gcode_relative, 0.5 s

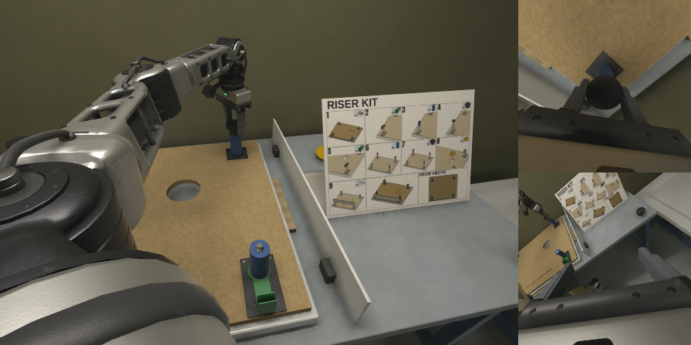R 296 -258 1137, 52 62 -58, 63 -74 -22, 110. L 461 615 901, 1 1 -100, 1 100 1, 52. Base. Head 50 38. Camera 95 66 1237, 51 60 -62, 77 -64 0

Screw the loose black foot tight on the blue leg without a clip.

T2 G91 G1 X-0.8 Y0.0 Z-0.1 A0.0 B-0.1 C-35.0 S42.2
